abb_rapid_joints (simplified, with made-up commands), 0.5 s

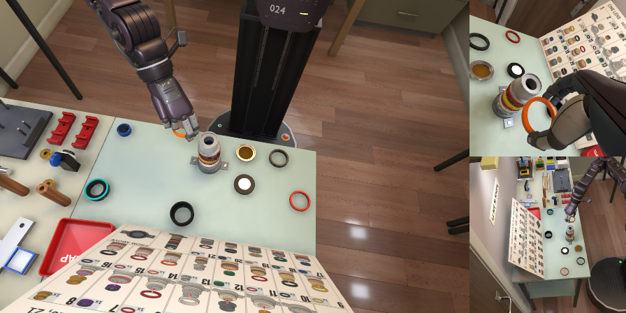R joints 108 75 -117 128 81 -43 11, 414 -193 150, 0 -1 -100, 71 71 0, 47, tips 13 10 104, 20 70 105, 5 70 105, -8 35 48, -18 34 43. Torso joints 666. Base. Camera 712 -69 621, -46 0 -89, -16 98 8
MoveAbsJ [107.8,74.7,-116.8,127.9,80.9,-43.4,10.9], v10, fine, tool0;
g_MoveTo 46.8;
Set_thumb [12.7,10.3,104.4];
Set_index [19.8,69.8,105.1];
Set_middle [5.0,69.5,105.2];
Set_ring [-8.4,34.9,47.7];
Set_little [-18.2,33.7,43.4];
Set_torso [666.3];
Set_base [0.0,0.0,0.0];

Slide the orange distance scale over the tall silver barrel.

MoveAbsJ [105.1,63.2,-115.5,128.6,70.5,-42.4,28.5], v150, fine, tool0;
g_MoveTo 23.3;
Set_thumb [12.6,23.5,104.3];
Set_index [20.1,59.2,105.6];
Set_middle [5.0,58.6,105.1];
Set_ring [-8.4,33.9,55.7];
Set_little [-18.2,32.7,50.4];
Set_torso [664.3];
